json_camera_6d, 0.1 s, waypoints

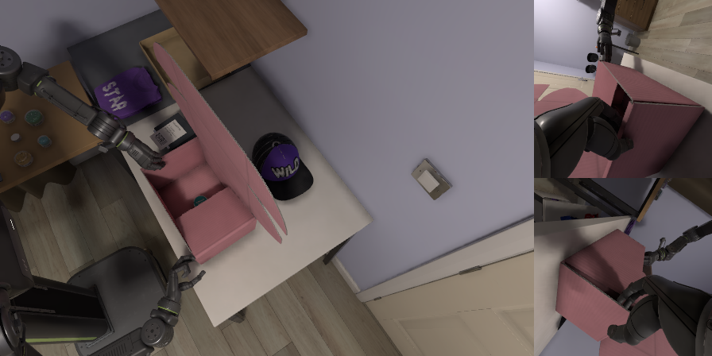R -205 262 1019, 81 -45 39, -56 -79 24, 34, tips 12 16 104, 20 63 106, 5 63 105, -8 34 55, -18 33 50. L -355 -52 1134, 45 9 89, -54 -77 34, 7, tips 11 -29 104, 17 -49 105, 3 -48 105, -8 -36 47, -18 -35 43. Base. Camera 1169, 0 -41 -91
{"right": {"position": [-0.205, 0.262, 1.019], "rotation": [-0.201, 0.414, 0.888, -0.557, -0.794, 0.245], "gripper": 0.034, "thumb": [0.012, 0.016, 0.104], "index": [0.020, 0.063, 0.106], "middle": [0.005, 0.063, 0.105], "ring": [-0.008, 0.034, 0.055], "little": [-0.018, 0.033, 0.050]}, "left": {"position": [-0.355, -0.052, 1.134], "rotation": [-0.714, 0.635, 0.295, -0.540, -0.768, 0.344], "gripper": 0.007, "thumb": [0.011, -0.029, 0.104], "index": [0.017, -0.049, 0.105], "middle": [0.003, -0.048, 0.105], "ring": [-0.008, -0.036, 0.047], "little": [-0.018, -0.035, 0.043]}, "base": [0.000, 0.000, 0.000]}

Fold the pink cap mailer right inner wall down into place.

{"right": {"position": [-0.194, 0.268, 1.019], "rotation": [-0.271, 0.315, 0.909, -0.544, -0.829, 0.125], "gripper": 0.033, "thumb": [0.012, 0.016, 0.104], "index": [0.020, 0.062, 0.106], "middle": [0.006, 0.061, 0.106], "ring": [-0.008, 0.034, 0.055], "little": [-0.017, 0.033, 0.050]}, "left": {"position": [-0.355, -0.052, 1.134], "rotation": [-0.713, 0.635, 0.298, -0.541, -0.768, 0.343], "gripper": 0.000, "thumb": [0.015, -0.060, 0.087], "index": [0.017, -0.030, 0.097], "middle": [0.004, -0.035, 0.098], "ring": [-0.008, -0.034, 0.048], "little": [-0.018, -0.034, 0.044]}, "base": [0.000, 0.000, 0.000]}
